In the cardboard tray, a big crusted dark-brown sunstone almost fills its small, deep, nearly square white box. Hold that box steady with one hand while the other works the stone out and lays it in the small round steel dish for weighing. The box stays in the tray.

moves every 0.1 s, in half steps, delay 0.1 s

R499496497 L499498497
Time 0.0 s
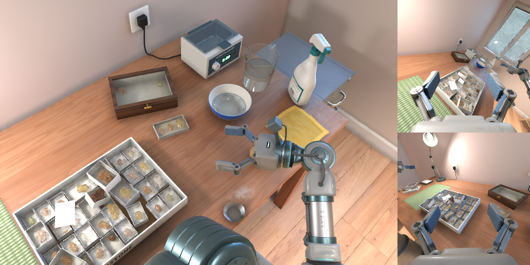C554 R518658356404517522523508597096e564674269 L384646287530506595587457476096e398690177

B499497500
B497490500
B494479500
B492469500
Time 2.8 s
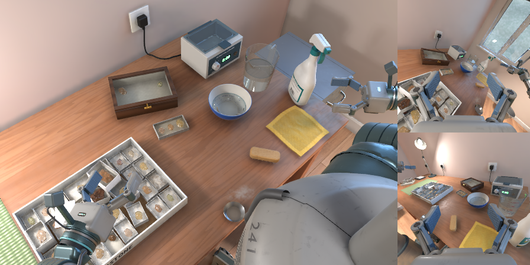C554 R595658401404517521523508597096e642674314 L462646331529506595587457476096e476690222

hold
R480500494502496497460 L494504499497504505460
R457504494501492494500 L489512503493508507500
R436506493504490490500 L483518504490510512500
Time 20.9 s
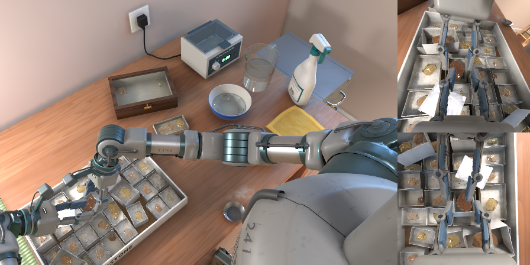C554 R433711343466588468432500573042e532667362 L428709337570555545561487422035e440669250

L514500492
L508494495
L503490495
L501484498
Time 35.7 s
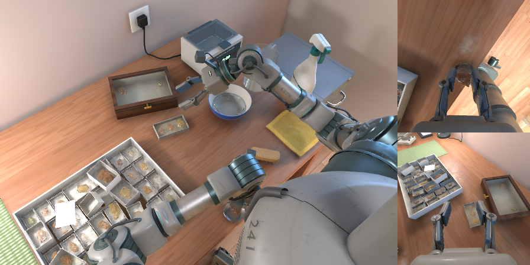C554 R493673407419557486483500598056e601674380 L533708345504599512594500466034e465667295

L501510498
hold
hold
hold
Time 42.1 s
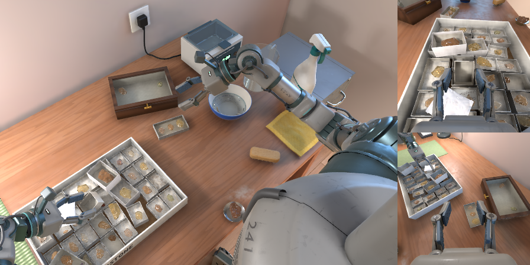C554 R493673407419558486483500598056e601674380 L427710341562553557568500427054e432659242

L503498499
hold
hold
hold
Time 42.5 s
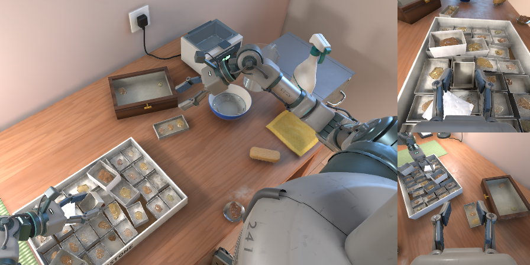C554 R493673407419558486483500598056e601674380 L428711342562553557568500427054e432660243

hold
hold
L501494498
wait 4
L503498499500500500488
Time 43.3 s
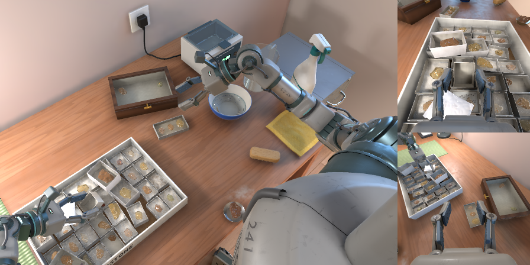C554 R493673407419557486483500598056e601674380 L428711342562553557568500427054e432659243

hold
hold
hold
hold
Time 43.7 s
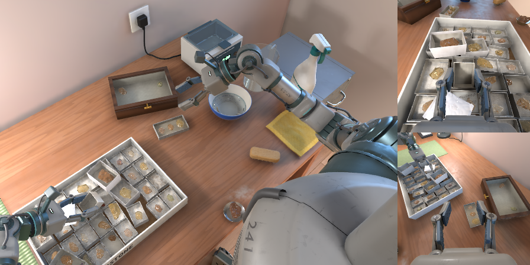C554 R493673407419557486483500598056e601674380 L428711342562553557568500427043e432659243

hold
L503494499492500509500
L504490500485500517500
L504488500483500520500
L505488503482500522500
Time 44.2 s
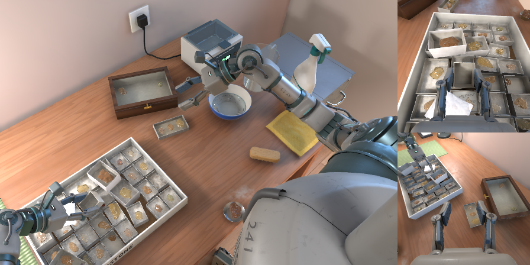C554 R493673407419557486483500598056e601674380 L428710342558562553568500427043e431657242

L505490503478500524500
L507492504477500526500
L505492503477500526500
L505492503474500526500
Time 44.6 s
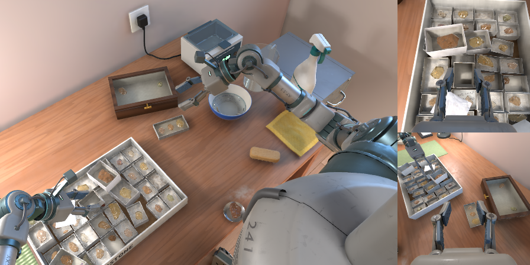C554 R493673407419557486483500598056e601674380 L429709343545579542568500427043e427651244

L505492503474500526500
L507492504476500527500
L507494507477500526500
L508496510477500526500
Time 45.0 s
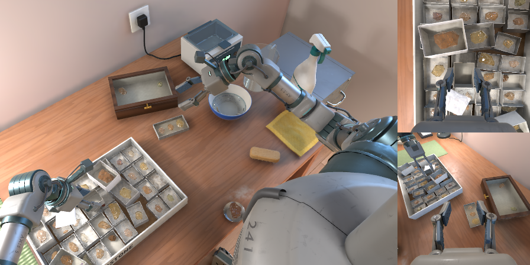C554 R493673407419558486483500598056e601674380 L430708344528592526568500427043e425646250

L508496510474500526500
L509496508474500526500
L509496508476500527500
L509498508478502524500
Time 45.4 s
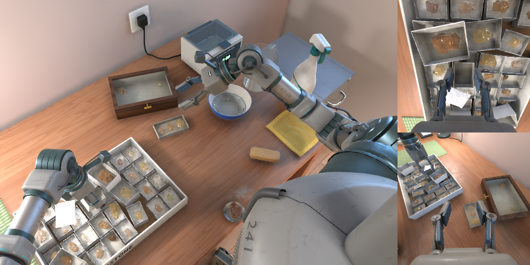C554 R493673407419558486483500598056e601674380 L432708346509599508568500427043e425642261

L507500507486500515500
L507500504
L506502501
L506504501
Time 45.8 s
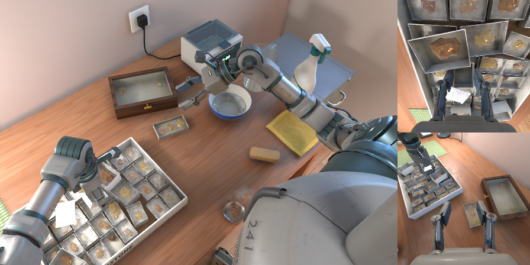C554 R493673407419557486483500598056e601674380 L434709348500600500568500427043e427641269

L504502500
hold
hold
L503498499
L504500500
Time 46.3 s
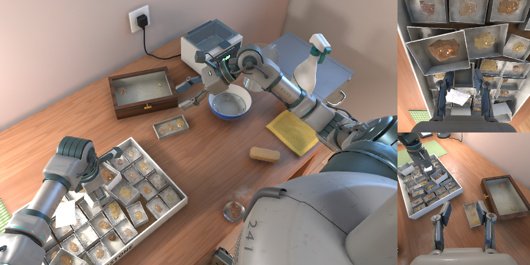C554 R493673407419557486483500598056e601674380 L434709349500600500568500427043e428641270

hold
hold
hold
L499498497500502500508
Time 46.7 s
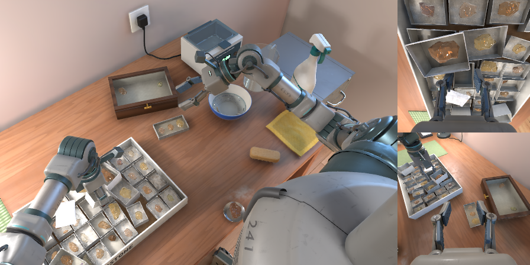C554 R493673407419557486483500598056e601674380 L435710349500600500568500427043e428641270

hold
hold
hold
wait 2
L499488497
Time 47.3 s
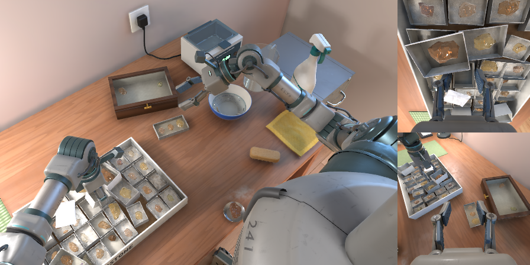C554 R493673407419557486483500598056e601674380 L435710349500600500568500426051e428641270

L498472496
L495454492503498499500
L492438486507496497500
L489434479514494490500
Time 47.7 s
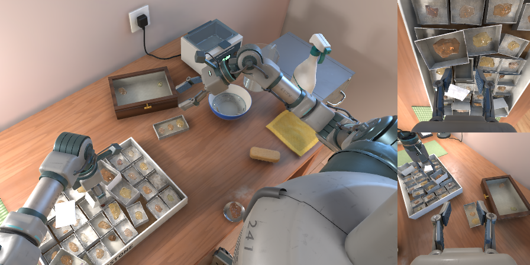C554 R493673407419557486483500598056e601674380 L434703348500600501568500427051e427639269

L488446474521490482500
L487460468524488480500
L485468467525488478500
L486472470525488478500
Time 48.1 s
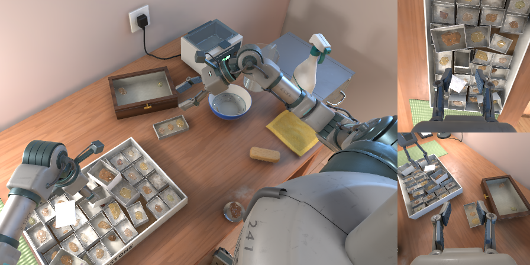C554 R493673407419557486482500598056e601674380 L432693343512598517574503433051e422636256

L488472471527488479500
L489472469528488478500
L489472469527488476500
L489472472525488478500
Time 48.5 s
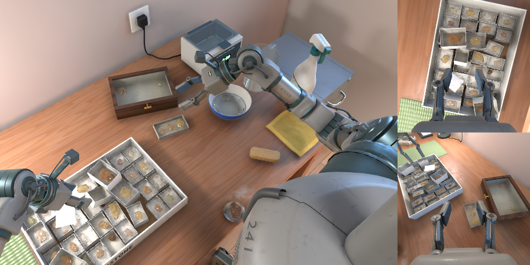C554 R493673407419557486483500598056e601674380 L429687337525589537580503440051e421637238

L490474475523488482500
L490476478522490483500
L490478478518492486500
L493482481515494488500
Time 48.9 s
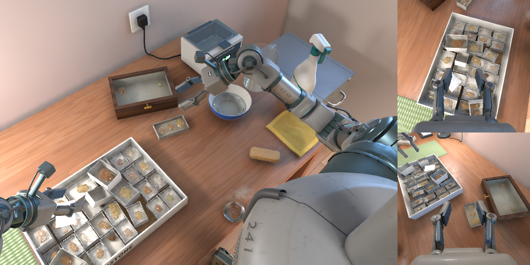C554 R493673407419557486483500598056e601674380 L426682332532578554585502447051e423637225

L497486486514494490500
L498490492509496494500
hold
L503496499
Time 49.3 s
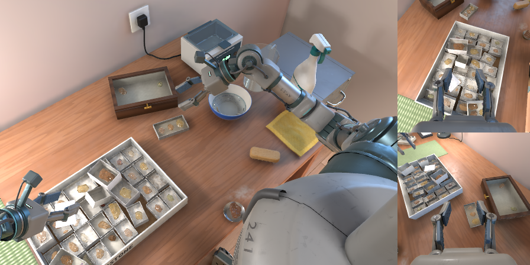C554 R493673407419558486483500598056e601674380 L425680329534571561587500451051e424637218

hold
hold
hold
hold
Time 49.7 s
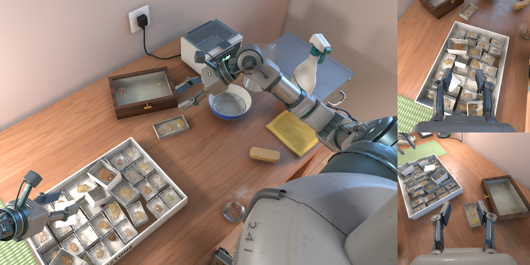C554 R493673407419558486483500598056e601674380 L425680329535571561587500451051e424637218

hold
hold
hold
hold
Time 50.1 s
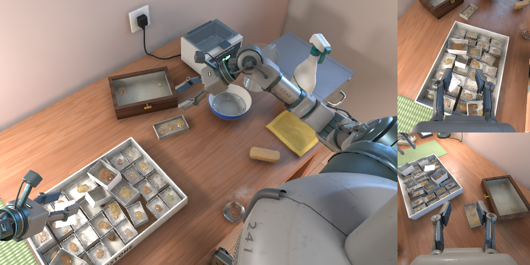C554 R493673407419558486483500598056e601674380 L425680329535571561587500451051e424637218

done
